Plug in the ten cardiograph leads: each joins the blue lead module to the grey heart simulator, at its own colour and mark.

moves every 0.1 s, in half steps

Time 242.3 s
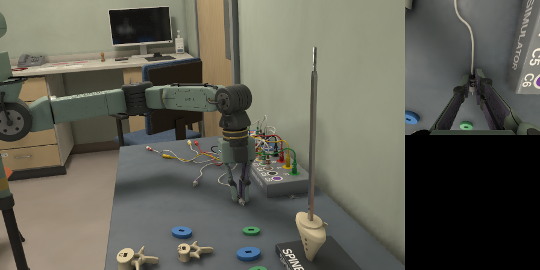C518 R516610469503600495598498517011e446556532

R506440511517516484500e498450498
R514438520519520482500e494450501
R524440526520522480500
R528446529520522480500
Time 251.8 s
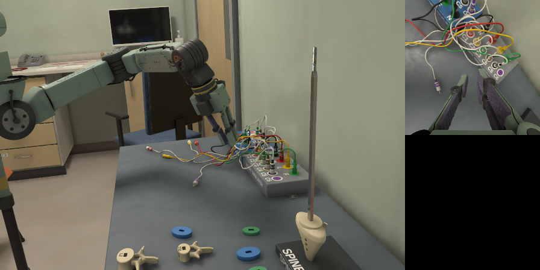C518 R509581494533594514585478451019e431533552

R433530522483478526500
R429544524483478526500e477528537
R427556525483480526500e472534542
R435564523483480526500e475544540
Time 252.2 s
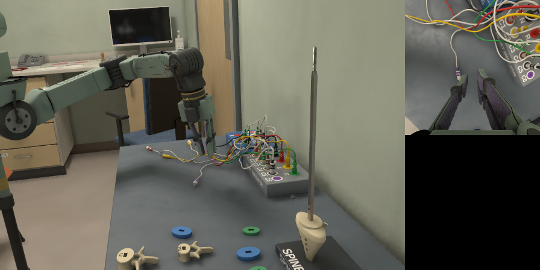C518 R494591499513599504594489468019e425540561

R447564519482482524500e478548535
R465556511484484520500e486546523
R481546506485488517500e493538514
R493526504492494510500
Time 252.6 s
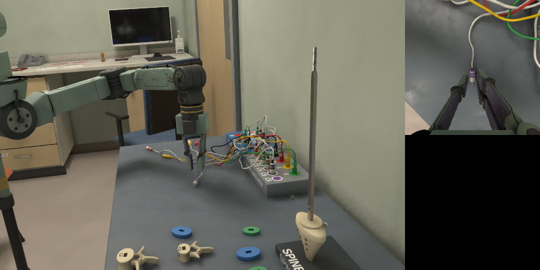C518 R487602501499600493598499479019e422549567

R498508502
hold
hold
R502522500
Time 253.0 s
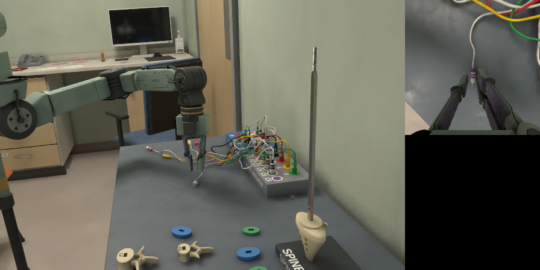C518 R487603501499600493598499479019e422550567

R504540497
R502540498
R500530500
R500518500500500500500
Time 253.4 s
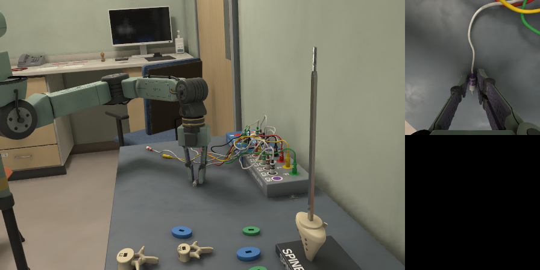C518 R487611501499600493598500479019e422555567

R500510500
R500506500
hold
hold
R500504500500500502481
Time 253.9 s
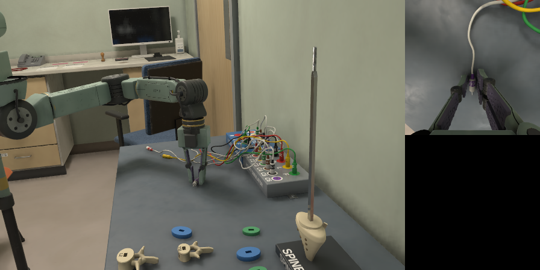C518 R487611501499600493598499479019e422555567

hold
hold
hold
hold
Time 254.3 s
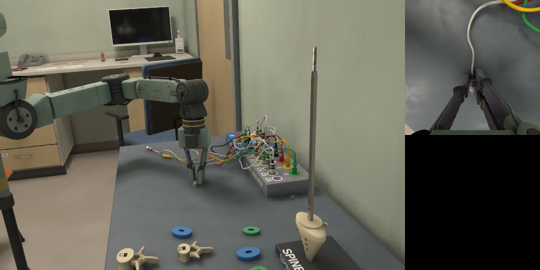C518 R488611501499600493598500479011e423555567

hold
hold
hold
R504482497505508493500
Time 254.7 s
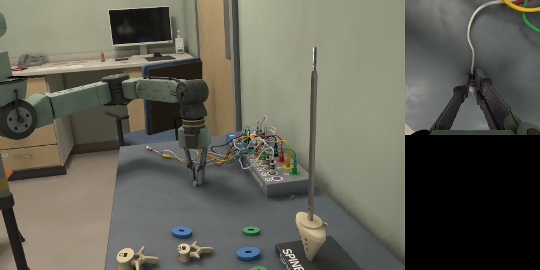C518 R488611501499600494598499478011e422555567

R509456494513514485500e503458493
R522434489518516480500e509442484
R536426485520518478500e517438472
R549426480520520478500
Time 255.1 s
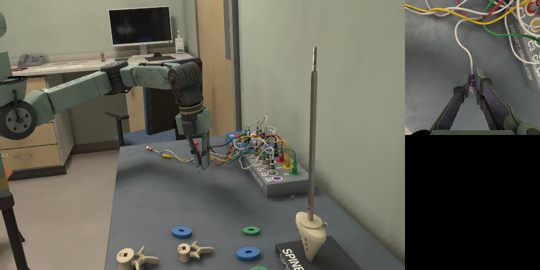C518 R494597498514599506593489465011e425544563

R558428474518520476500
R567432470519520474500
R569442470519520472500e524462456
R567458470517520472500e519468462
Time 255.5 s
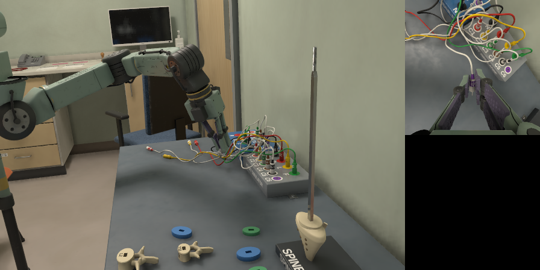C518 R508583492534593516583478449011e430535554

R564468471517520472500e517474464
R560478474517518472500
R554486475519518472500
R549494478519518472500
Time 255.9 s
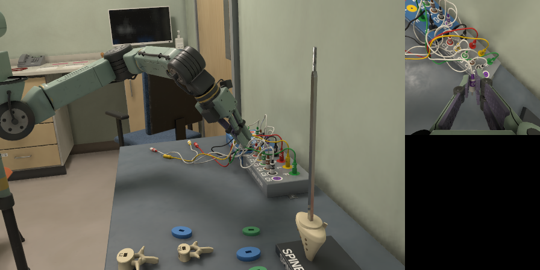C518 R521578486555581522570471435011e434531547

R543500479519518472500
R539506482519520474500
R535510483519518474500
R530512486519518474500
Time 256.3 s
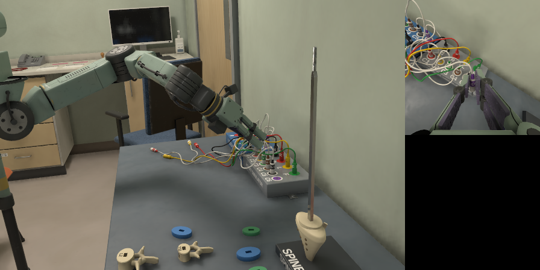C518 R529580482572565524554469422011e436532543

R526514489521518473500
R523516491521518473500e503502495
R520518490522518475500
R518516490522518475500
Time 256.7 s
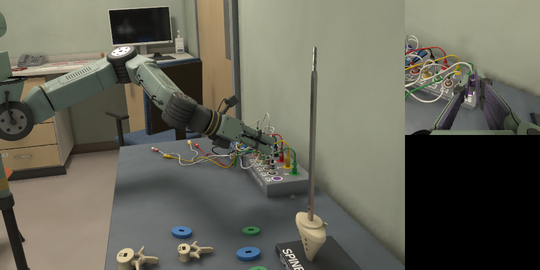C518 R534583480586546522537474411011e437533542

R517518493522518475500
R513520495522518475500
R512520498522516477500
R510520498522516477500
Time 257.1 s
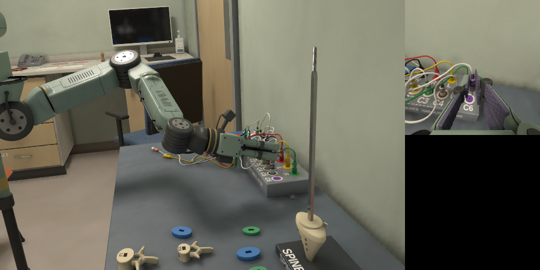C518 R537587479595526517521484404011e438536542

R508522498524516475500
R506524499524516475500
R504520499522516477500
R502512500514510487500
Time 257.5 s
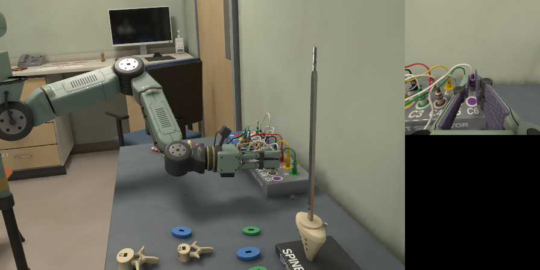C518 R538592479599507508508498400011e440541542

hold
hold
R500500500500500500500
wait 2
R500504500
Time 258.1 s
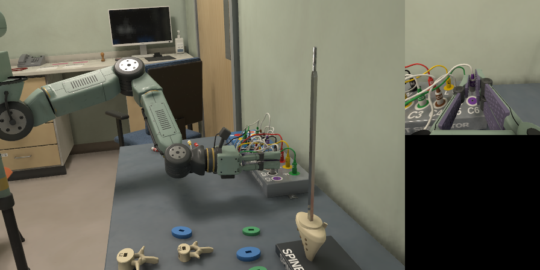C518 R538592478600506508508499400011e440542542

R500508498
R500510498
R500510500
R500510502
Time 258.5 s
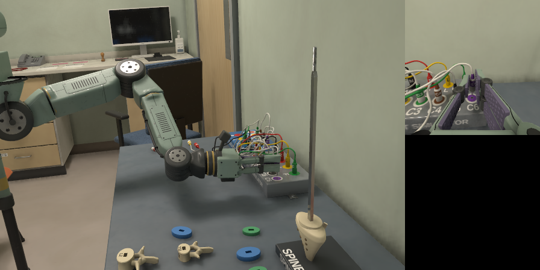C518 R538594478600506507508499400011e440544542

R500512502e503502495
R500512500
R500510500
R500512500
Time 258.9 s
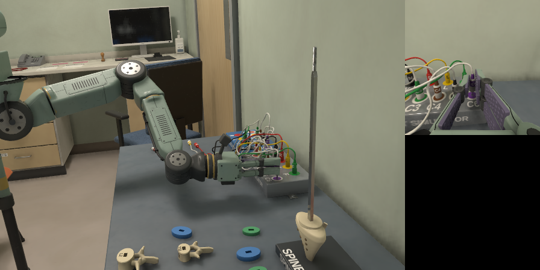C518 R538596478600506508508499400011e441544541

R500514500
R500516500
R502518500
R500518500
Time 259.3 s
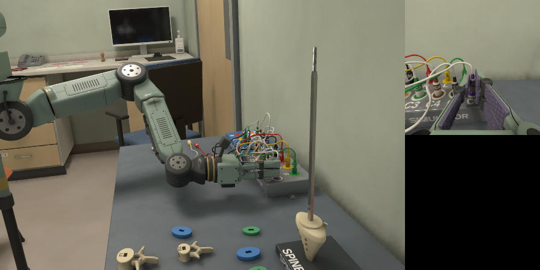C518 R538598478600505508508499400011e441546541

R502522500
R502524500
R500528500
R500524500
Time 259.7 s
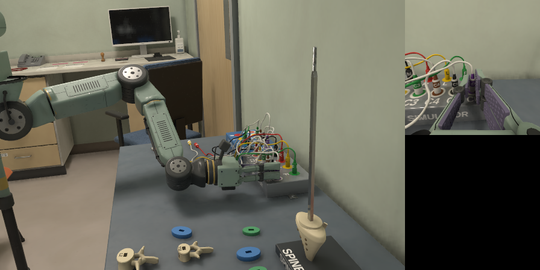C518 R538599478600504508508498400011e442548541

R500528500
hold
R502504500500500500500
R502504500501500504500
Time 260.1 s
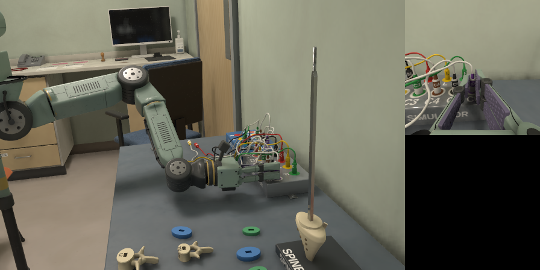C518 R538599478600503508508498400011e442549541

hold
hold
hold
hold
R500500500499500504500
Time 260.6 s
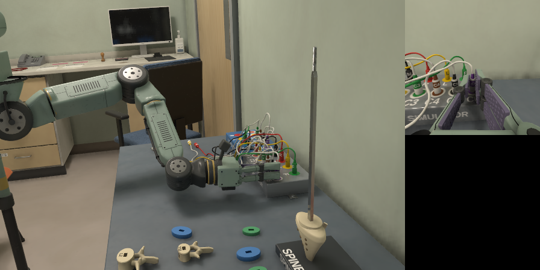C518 R538599478600504508508499400011e442548541

R500496500
hold
hold
R500498500
R500498500500500500510
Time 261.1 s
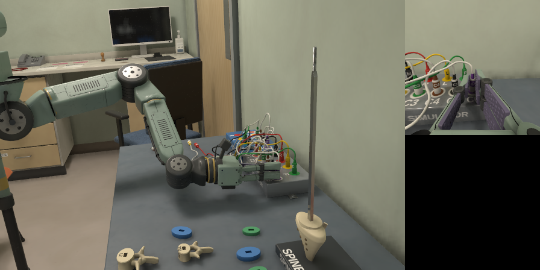C518 R538599478600506508508498400011e441547541

R500498500500500500508
hold
hold
R498502500
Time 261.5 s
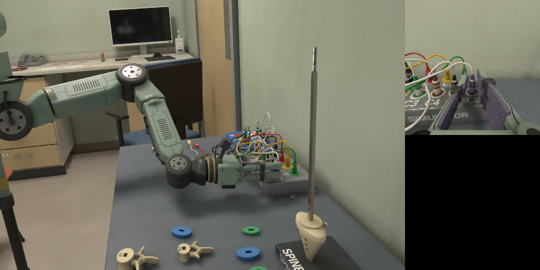C518 R538599478600506508508498400019e441547541

R485500499
R473496499500504500500
R476484501500516500500
R485474505500530500500
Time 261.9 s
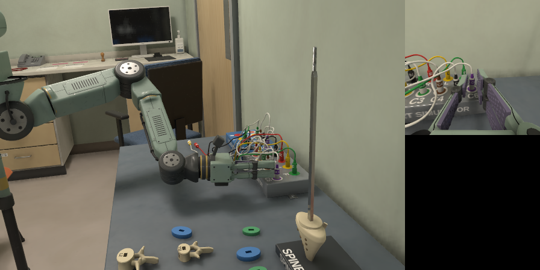C518 R534596478600506500500498400019e439545545

R489470508500536500500
R488472511500538502500
R486472511501538504500e442482567
R485468515501538506500e435494572
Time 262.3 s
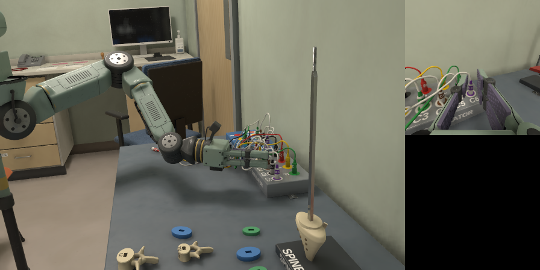C518 R531590480596508473473498404019e428538557

R482466522502538508500
R478466525504538509500
R474464532511536512500
R471464540515532513500
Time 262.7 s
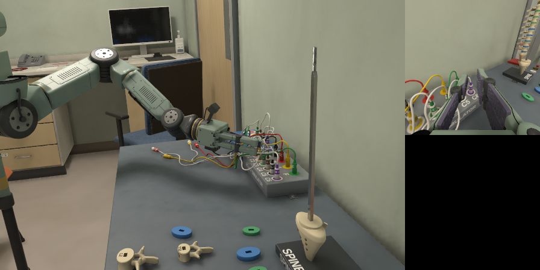C518 R526583486585518450449500414019e414535570

R467466547521528514500
R464468554525524513500
R462472556529520513500
R462476563531518512500
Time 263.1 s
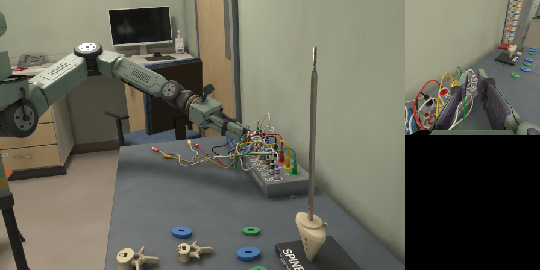C518 R518576498573537442435510425019e400530577

R462480565531518512500e448486516
R462484567531518512500e456490513
R461490569531518512500e461490510
R460492573531518512500e467492509
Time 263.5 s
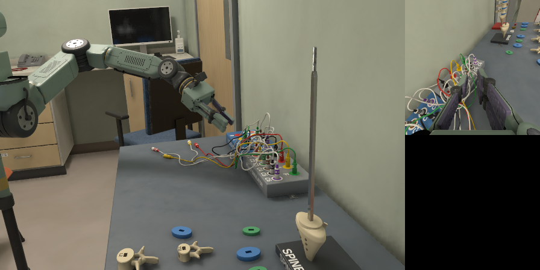C518 R509574513561556444425520437019e389526580

R461496579531518514500e473500509
R460500584530518516500e481506508
R458506586526520519500e488518511
R459510590525520522500e495514507
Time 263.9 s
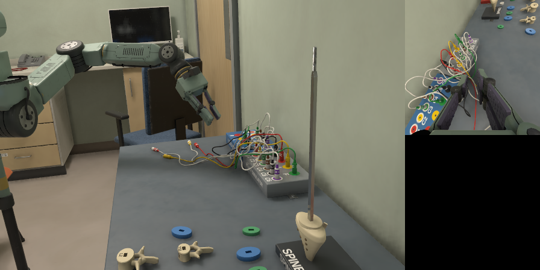C518 R500574531546574450414522453019e384528582

R460514594525518522500
R458520594525518524500
R458526594525516526500e512510500
R460530596525514526500e514510499
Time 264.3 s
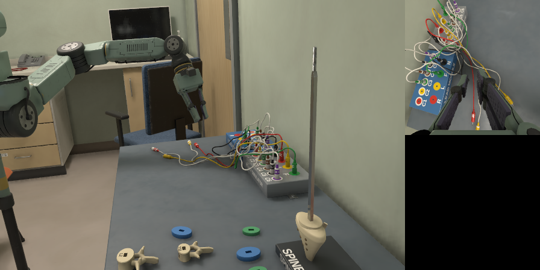C518 R491579552526588461406514467019e384529582

R464536593525512524500
R464542593527510523500
R466550586531508522500
R469556582533508520500e514510499
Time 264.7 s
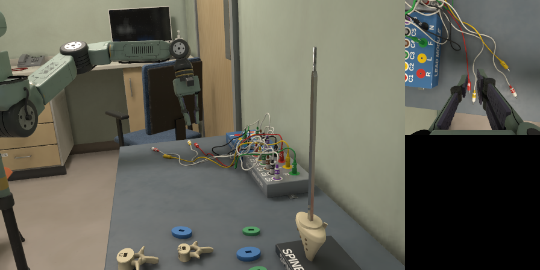C518 R483588571509597479403504476019e387528581

R477560568534508518500e515516501
R484562552535506513500e514506497
R490554533533506510500
R495544515525506505500
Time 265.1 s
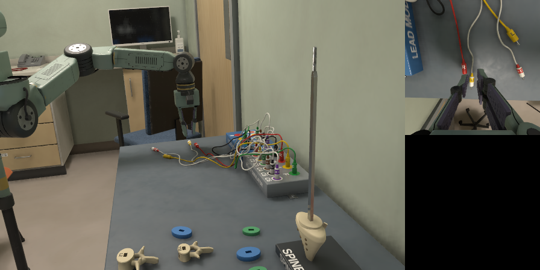C518 R480600581500600502402500481019e390530581

R499526504515504503500
R500508500506502501500
hold
hold
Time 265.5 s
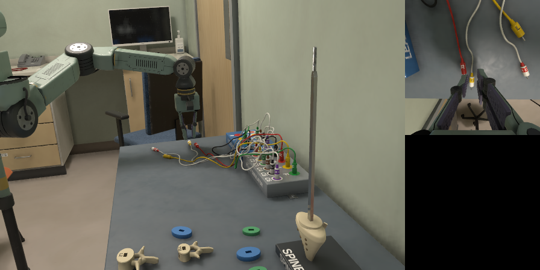C518 R480603581499600507402500483019e390530581

R499508515
R497518527
R496522531
R498522529500502500500
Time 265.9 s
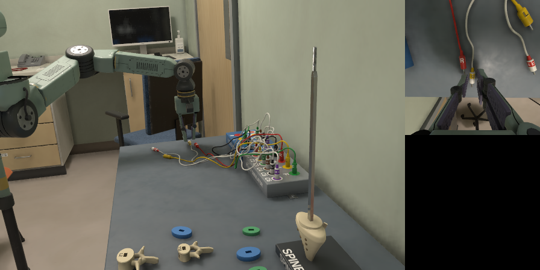C518 R479606587499600506402500483019e390532582

R499520516
R499520504
R500518500
R500514498
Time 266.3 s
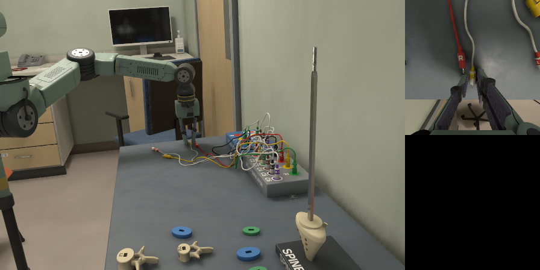C518 R479610588499600507401500483019e390534582

R501508494
R502502487
R503500483
R503500485
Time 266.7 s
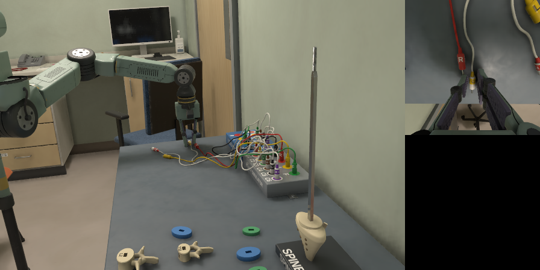C518 R479611585499600507401500483019e391534582

R502502491
R502504498
hold
R500504500500500500481
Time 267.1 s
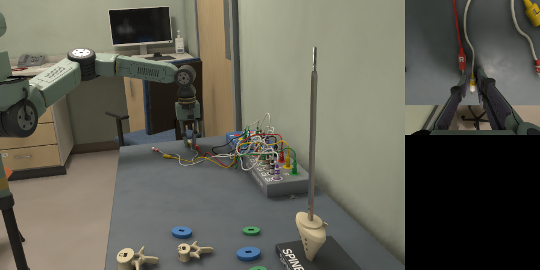C518 R479611585499600507401500483019e391534582

hold
hold
hold
hold
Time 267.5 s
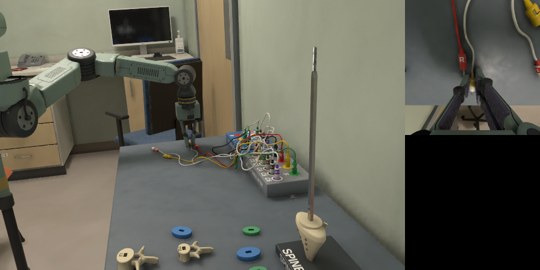C518 R479611585499600507401500483011e391534582

hold
hold
hold
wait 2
R500492502487496495500
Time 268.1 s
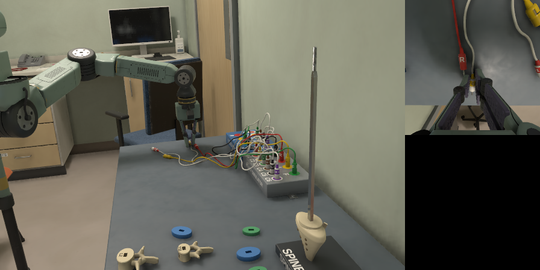C518 R479611585499600507401500483011e391534582

R501480504471492489500
R502472508467492486500
R504468507466492484500
R505466507468492484500
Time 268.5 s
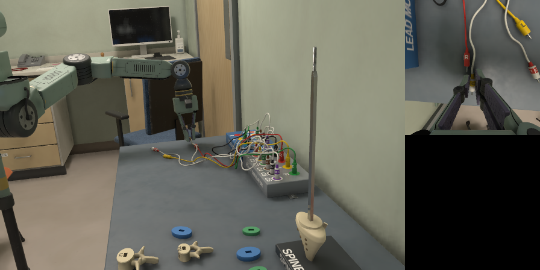C518 R480606586509598484403505477011e385540585

R507464507470492484500
R510462508468492482500
R514462507468492482500
R518462509470492482500
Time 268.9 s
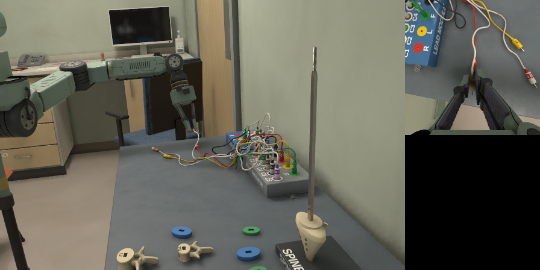C518 R482597587523590463406511469011e381546588

R522458506471492479500
R525458505473490477500
R529458504473490477500
R535458501473490477500
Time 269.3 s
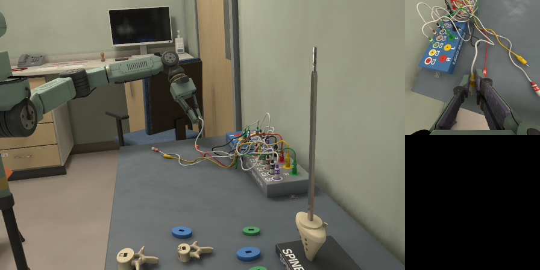C518 R488588589539576447410519460011e380552588

R540458498475488476500
R544462497477486476500
R550464494479484476500
R555468491479480478500
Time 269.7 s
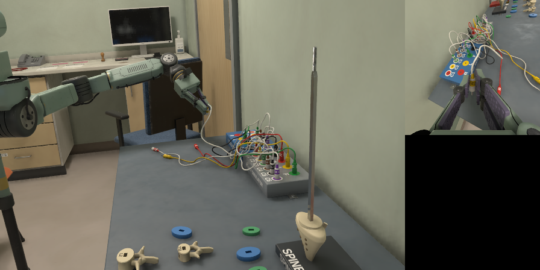C518 R497579588556557440419525447011e381559589

R559470488479478478500e498524500
R560476486482476479500e494524499
R562484484482472481500
R560492482482470483500
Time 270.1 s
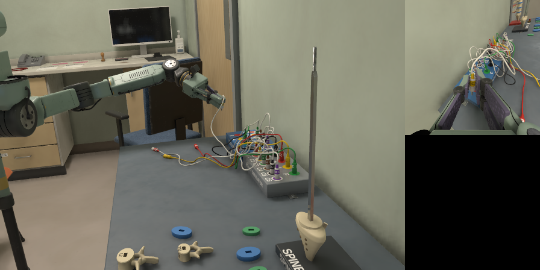C518 R511574585574539445434527430011e381564588

R558500482483470487500
R556508483482468489500
R551512482480468492500
R544518483480470494500
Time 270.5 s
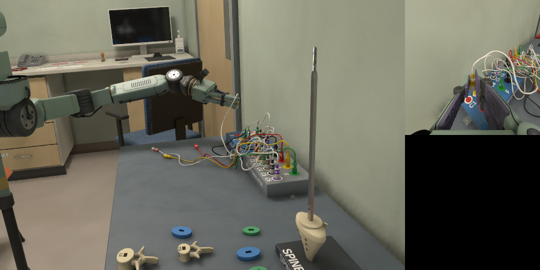C518 R523575581588525459454521414011e381570588

R538522484480472494500
R534526485478472494500
R530528488476472493500
R524530489478470492500
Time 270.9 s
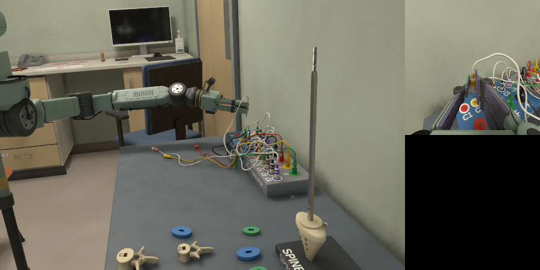C518 R531580578596515475474507404011e382572587

R520532490482470491500
R516530491486470491500
R513530491490468492500
R509528494495464495500
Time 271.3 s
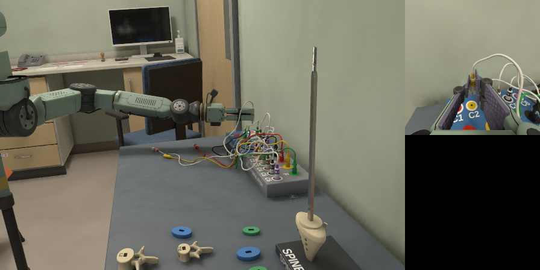C518 R535587575600507496496497400011e386562587

R506524499500462498500
R504520499504462501500
R504516497505466503500
R502510498503478504500
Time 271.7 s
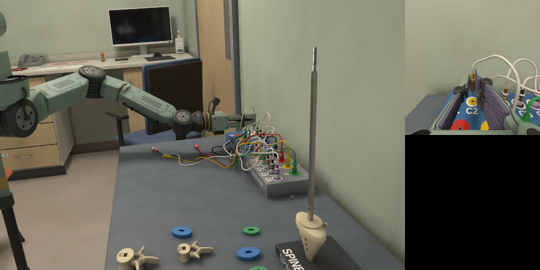C518 R535591575597506523523498403011e397550583

hold
hold
hold
hold
hold
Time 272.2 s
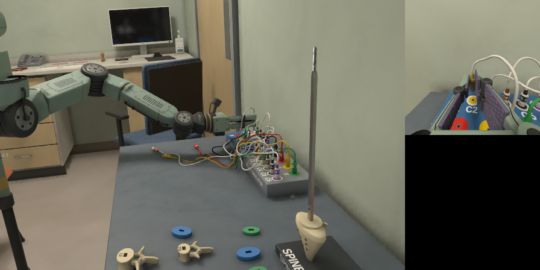C518 R535592575596507526527498404011e398549582

R502502500
R502506498
R501510496
R502512498
